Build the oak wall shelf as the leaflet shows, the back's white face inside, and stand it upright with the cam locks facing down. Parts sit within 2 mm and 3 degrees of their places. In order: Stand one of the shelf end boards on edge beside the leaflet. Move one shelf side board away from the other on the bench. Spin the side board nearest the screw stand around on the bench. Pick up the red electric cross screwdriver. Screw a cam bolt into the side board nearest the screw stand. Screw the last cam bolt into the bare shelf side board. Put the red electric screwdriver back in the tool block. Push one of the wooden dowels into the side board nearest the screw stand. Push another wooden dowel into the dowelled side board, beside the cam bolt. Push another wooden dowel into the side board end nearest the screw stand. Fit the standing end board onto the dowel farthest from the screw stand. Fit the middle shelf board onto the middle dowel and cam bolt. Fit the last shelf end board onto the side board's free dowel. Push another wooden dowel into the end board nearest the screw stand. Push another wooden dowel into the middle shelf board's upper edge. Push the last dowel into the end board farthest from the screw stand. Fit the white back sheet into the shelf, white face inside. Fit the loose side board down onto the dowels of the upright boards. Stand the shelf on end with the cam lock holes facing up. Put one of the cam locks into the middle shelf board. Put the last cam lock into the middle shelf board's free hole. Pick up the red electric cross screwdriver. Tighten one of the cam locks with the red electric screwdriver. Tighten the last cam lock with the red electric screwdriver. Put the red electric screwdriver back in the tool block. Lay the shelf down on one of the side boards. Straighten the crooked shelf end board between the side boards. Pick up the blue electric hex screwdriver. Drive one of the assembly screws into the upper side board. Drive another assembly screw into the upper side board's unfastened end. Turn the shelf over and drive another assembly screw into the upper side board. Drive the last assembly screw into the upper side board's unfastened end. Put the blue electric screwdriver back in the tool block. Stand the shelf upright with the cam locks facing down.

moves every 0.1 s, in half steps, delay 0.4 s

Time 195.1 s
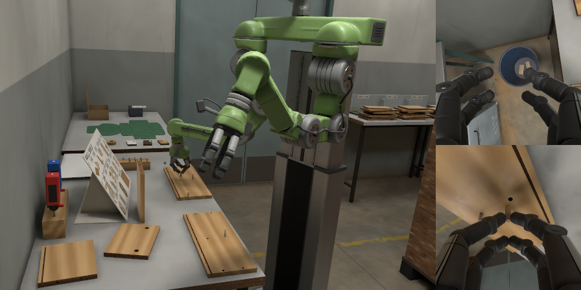C516 R466652689509591541403499523004t518490647i518510647m482507646r482493646e530588631 L501567455466587464487534593039t518528647i518472647m482473647r482528647e565557524

hold
hold
hold
R502502502
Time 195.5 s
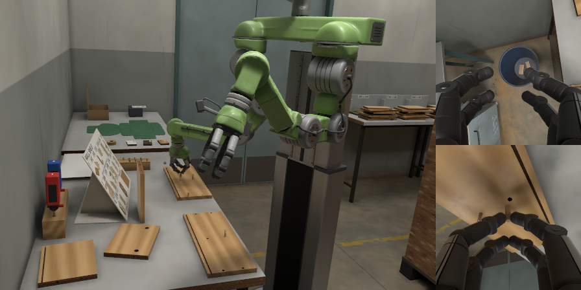C516 R465652689509591541403499523004t518490647i518510647m482507646r482493646e529588631 L501567455466587464487534593039t518528647i518472647m482473647r482528647e565557524

R500506502
R500510502
R500510500500500502500
R502512500
R502512502
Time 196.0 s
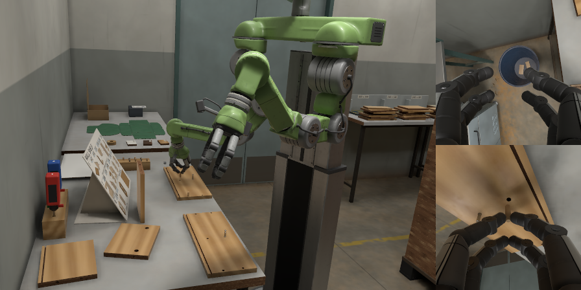C516 R465652689509591541403499523004t518490647i518510647m482507646r482493646e529588631 L501567455466587464487534593039t518528647i518472647m482473647r482528647e565557524

R500510502
R500508500
R502506500
R502506502
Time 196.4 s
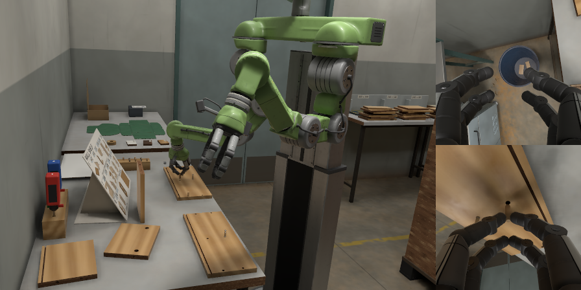C516 R465655689508591541403499523004t518490647i518510647m482507646r482493646e529589631 L501567455466587464487534593039t518528647i518472647m482473647r482528647e565557524

hold
hold
R502500500
hold
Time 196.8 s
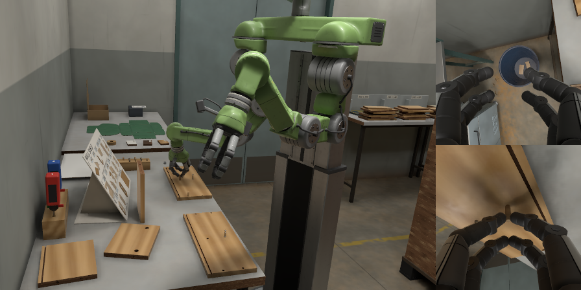C516 R465657689508591541403499523004t518490647i518510647m482507646r482493646e529589632 L501567455466587464487534593039t518528647i518472647m482473647r482528647e565557524

Rt500502499i500495498
Rt500501500i500498500m500499500r500501500
Rt500499500i500501500m500501500r500499500
Rt500499500m500502500r500498500
Rt500498500i500502500m500502500r500498500
Rt500497500i500503500m500503500r500497500
Rt500496500i500505500m500506500r500494500
